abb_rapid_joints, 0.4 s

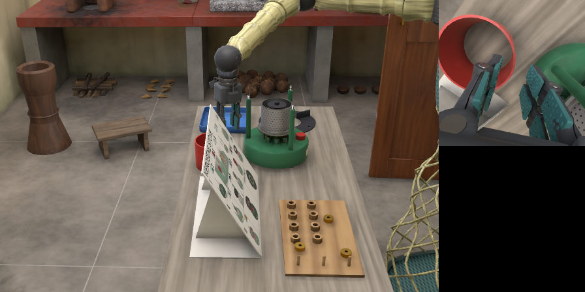R joints 90 42 76 88 90 76 -58, 831 -232 145, 0 0 -100, -97 -25 0, 36. Torso joints 733. Camera 1159 1412 943, -16 -87 -47, -98 19 -2
MoveAbsJ [90.1,41.8,75.9,88.1,90.3,75.9,-58.2], vmax, fine, tool0;
g_MoveTo 35.9;
Set_torso [732.9];

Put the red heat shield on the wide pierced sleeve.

MoveAbsJ [88.4,41.1,74.9,86.9,89.3,73.7,-58.3], vmax, fine, tool0;
g_MoveTo 29.8;
